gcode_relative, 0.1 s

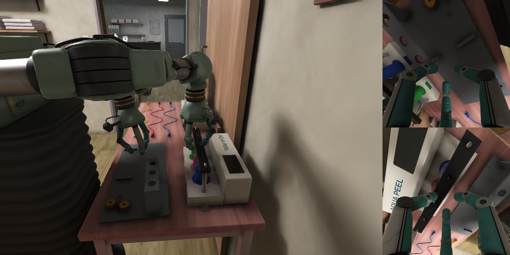R 593 -23 154, 3 3 -100, -100 1 -2, 37, tips 0 -28 146, 22 13 146, -22 13 146. L 401 12 116, 20 -13 -97, -98 3 -20, 38, tips 0 27 146, 23 -13 147, -23 -13 147. Base. Camera 528 -599 475, 8 91 -42, 100 -8 2

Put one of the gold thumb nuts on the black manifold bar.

T1 G91 G1 X-8.0 Y-20.0 Z1.5 A1.0 B-0.3 C0.1 S27.7
T1 M100 (thumb) 0.0 -2.2 0.6
T1 M100 (index) 1.9 1.2 1.2
T1 M100 (middle) -1.9 1.2 1.2
T2 G91 G1 X-9.3 Y-20.7 Z-7.1 A1.2 B1.2 C-1.6 S37.4
